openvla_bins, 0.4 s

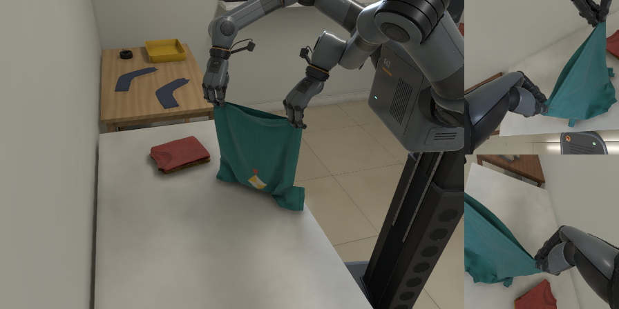R -36 -170 1158, 7 69 73, -38 69 -62, 0, tips 15 39 124, 24 51 125, 6 48 125, -13 48 121. L 190 -99 1055, 13 73 67, 79 -48 37, 0, tips 16 -41 125, 24 -54 126, 6 -51 126, -13 -48 121. Base. Camera 1671, 2 -81 -58

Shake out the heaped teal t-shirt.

116 160 125 129 130 131 0 128 128 128 128 128 128 128 128 128 128 128 128 116 160 124 130 124 124 0 128 128 128 128 128 128 128 128 128 128 128 128 128 128 128
